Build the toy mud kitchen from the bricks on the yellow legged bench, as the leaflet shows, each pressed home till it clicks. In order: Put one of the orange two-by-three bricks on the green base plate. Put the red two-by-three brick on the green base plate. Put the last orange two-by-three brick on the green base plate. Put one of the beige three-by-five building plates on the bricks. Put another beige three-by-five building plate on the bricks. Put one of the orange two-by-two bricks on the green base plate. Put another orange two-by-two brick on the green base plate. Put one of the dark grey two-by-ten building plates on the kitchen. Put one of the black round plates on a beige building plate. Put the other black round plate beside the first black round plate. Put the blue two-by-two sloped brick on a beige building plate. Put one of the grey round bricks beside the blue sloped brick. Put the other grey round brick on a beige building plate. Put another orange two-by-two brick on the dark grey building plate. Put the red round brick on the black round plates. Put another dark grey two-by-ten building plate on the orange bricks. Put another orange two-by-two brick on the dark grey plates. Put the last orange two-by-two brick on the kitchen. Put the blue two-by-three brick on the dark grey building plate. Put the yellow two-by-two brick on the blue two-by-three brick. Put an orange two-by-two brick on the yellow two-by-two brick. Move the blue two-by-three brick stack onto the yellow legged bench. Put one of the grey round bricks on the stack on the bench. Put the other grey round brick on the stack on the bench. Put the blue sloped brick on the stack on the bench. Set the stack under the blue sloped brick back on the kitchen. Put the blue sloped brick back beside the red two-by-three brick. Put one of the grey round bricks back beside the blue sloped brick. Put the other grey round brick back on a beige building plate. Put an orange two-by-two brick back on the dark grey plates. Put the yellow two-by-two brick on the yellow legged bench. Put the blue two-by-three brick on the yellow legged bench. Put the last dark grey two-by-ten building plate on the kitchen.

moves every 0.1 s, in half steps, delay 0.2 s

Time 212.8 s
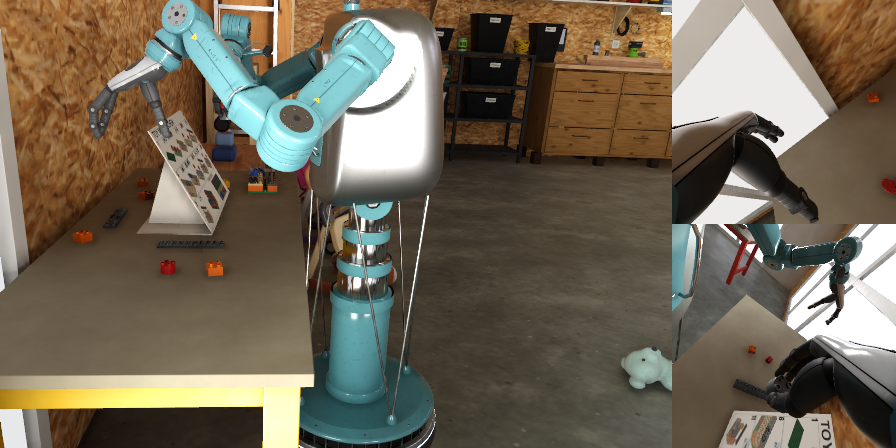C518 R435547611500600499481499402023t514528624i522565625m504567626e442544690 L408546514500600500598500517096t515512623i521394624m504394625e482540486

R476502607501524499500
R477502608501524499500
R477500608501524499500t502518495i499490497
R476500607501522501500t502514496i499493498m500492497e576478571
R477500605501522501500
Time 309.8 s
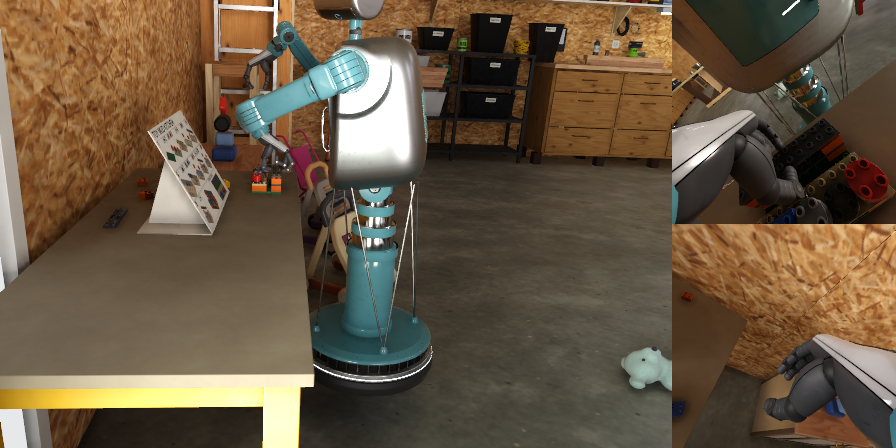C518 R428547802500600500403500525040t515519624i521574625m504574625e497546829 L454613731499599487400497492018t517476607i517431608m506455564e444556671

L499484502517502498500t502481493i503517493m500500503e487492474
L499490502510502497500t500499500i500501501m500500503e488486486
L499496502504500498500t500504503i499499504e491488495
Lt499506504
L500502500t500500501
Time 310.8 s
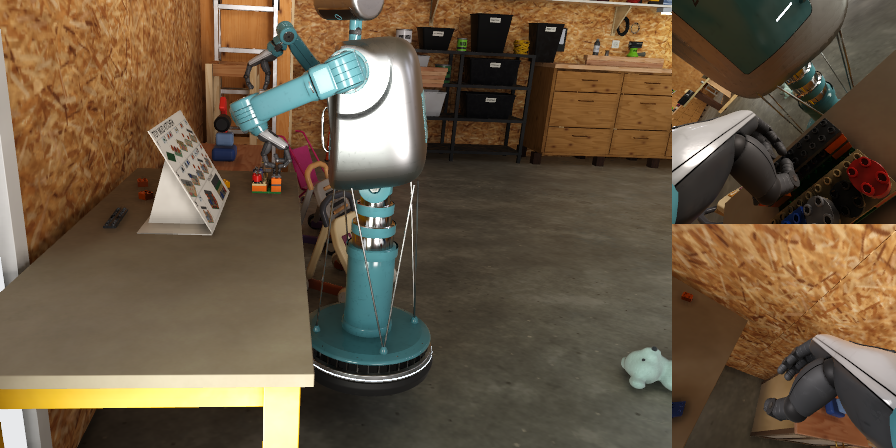C518 R428547802500600500403500525040t515519624i521574625m504574625e497546829 L454610732500600500400500492000t518464604i519445605m506457572e441554665

L500514500
L500520500
L500526500t500500501i499498502
L498530499
L498532499t499501503i498498504
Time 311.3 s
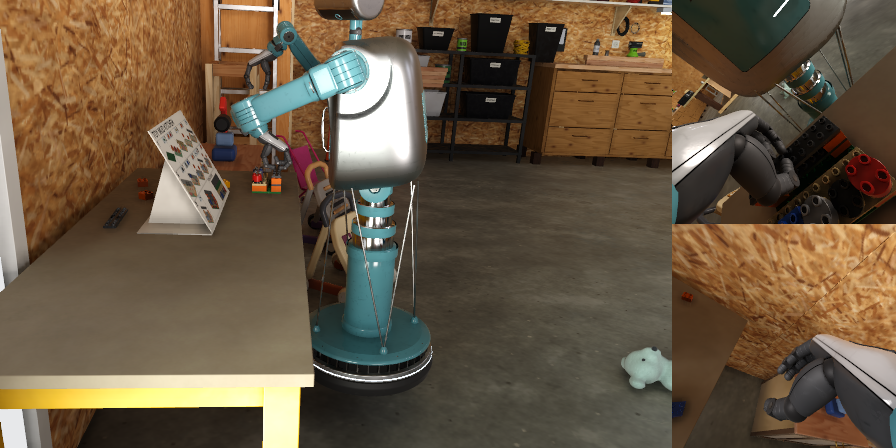C518 R428547802500600500403500525040t515519624i521574625m504574625e497546828 L454612732501600500400501492002t518466604i519441605m506457574e441555666

Li498497505
Lt499502504i498496506
Li498496507
Lt499502505i498495507
L498528499t498506505i497491507
L498516499t498507506i497489508
L498502499t498509506i497488508
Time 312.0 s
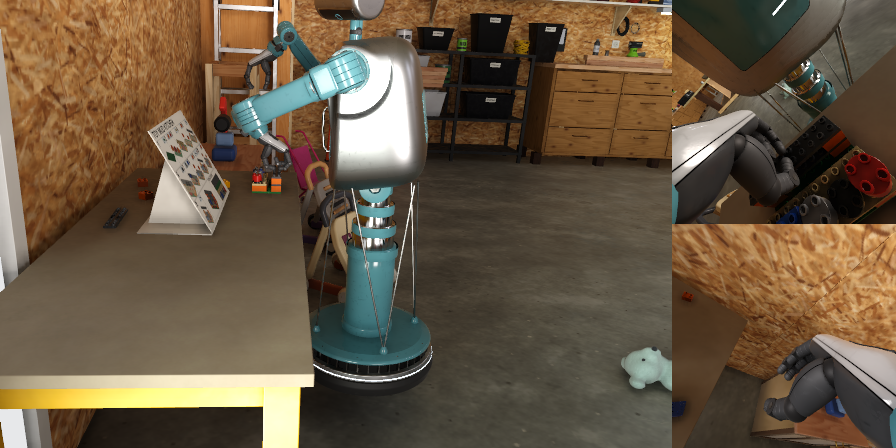C518 R429547802500600500403500525040t515519624i521574625m504574625e497546828 L454613732501600500400501492001t518465605i519442605m506457574e442555666

L498484499i497488507
L501470498t498507503i497489505
L500454500t500499498i500501498
L500456500t501497497i501506496
L500474500t501496497i501506496e493482499
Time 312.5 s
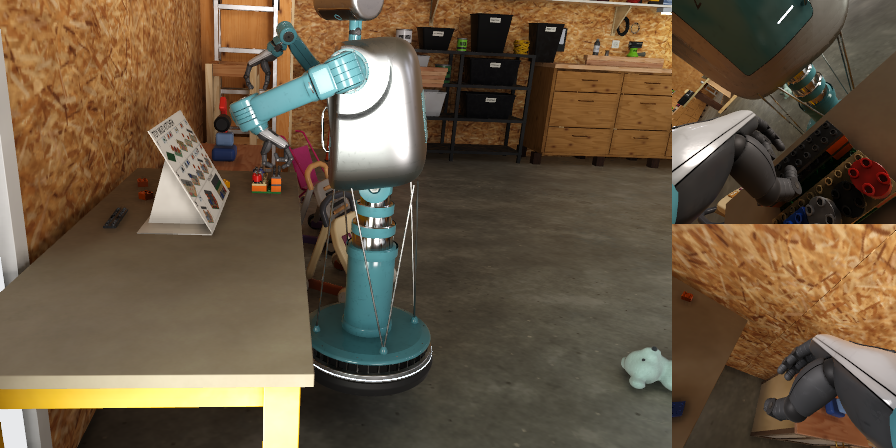C518 R428547802500600500403500525040t515519624i521574625m504574625e497546829 L454608732500600500400500492016t516474610i516429613m506457574e441554665

Lt501498498i501504497
hold
hold
B500501497
B500505490
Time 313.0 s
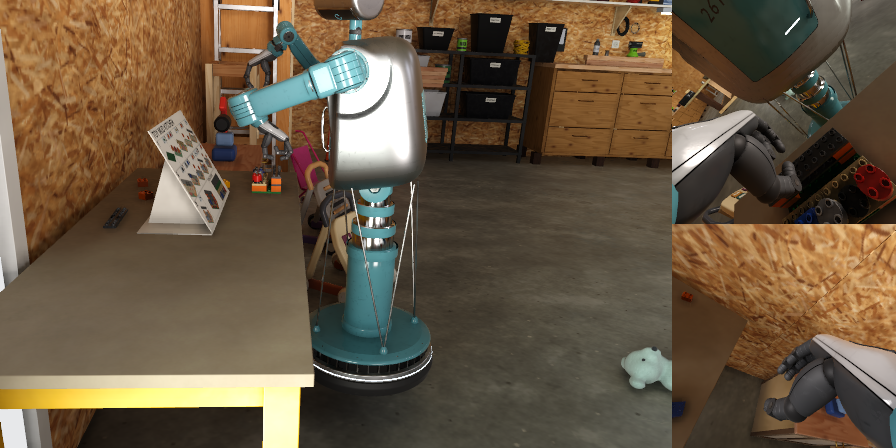C518 R428547802500600500403500525040t515519624i521574625m504574625e497546829 L454603732500600500400500492008t518470606i518436608m506457574e439551665

B500511479
B499517467
B499522456
B499526447
B500530439
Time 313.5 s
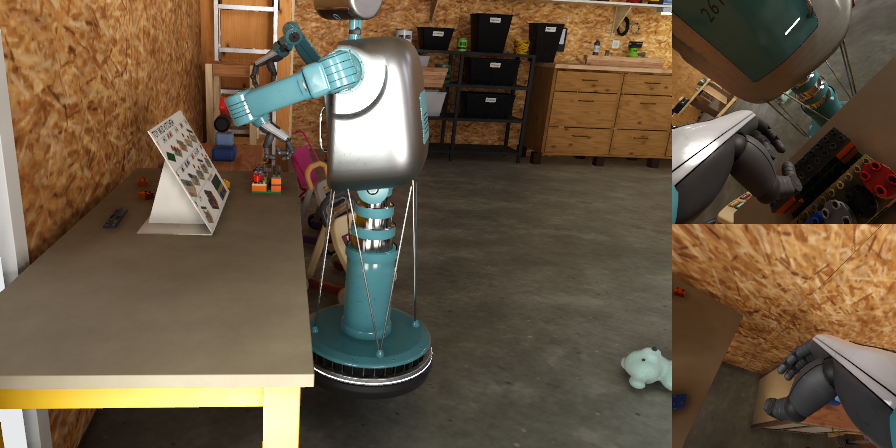C518 R436547805500600500405500533040t515519624i521574625m504574625e504546826 L456603733500600500400500500008t518470606i518436608m506457574e437551666

B500534432
B500536427
B500538424
B500538423
B500538423
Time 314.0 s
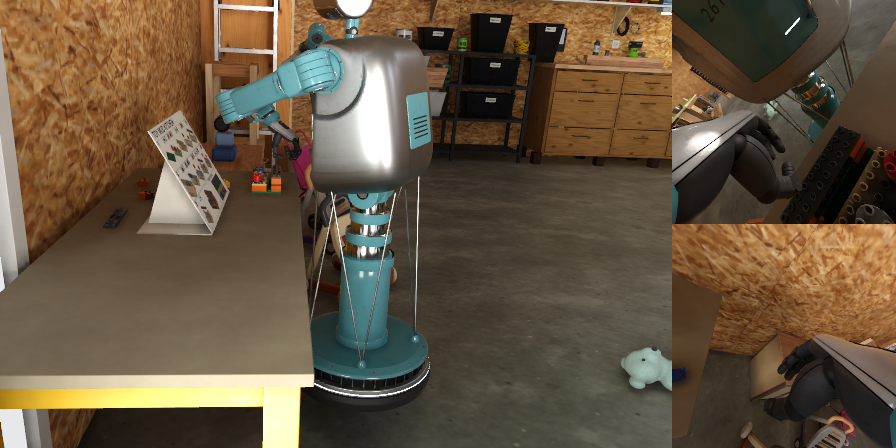C518 R461547809500600500417500555040t515519624i521574625m504574625e532546814 L463603735500600500403500525008t518470606i518436608m506457574e428551675

B500537425
B500535428
B500533434
B500529441
B500525449
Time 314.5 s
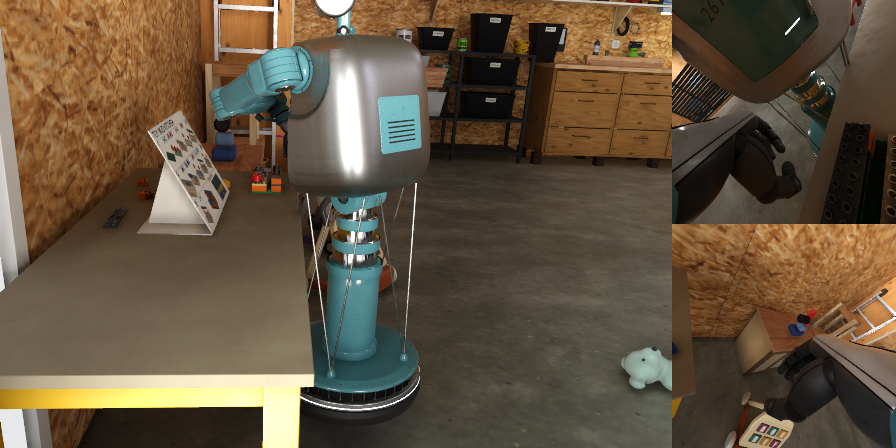C518 R490547807500600500435500576040t515519624i521574625m504574625e560546791 L471603735500600500414500551008t518470606i518436608m506457574e421551687

B499520458
B499515469
B500510480
hold
hold
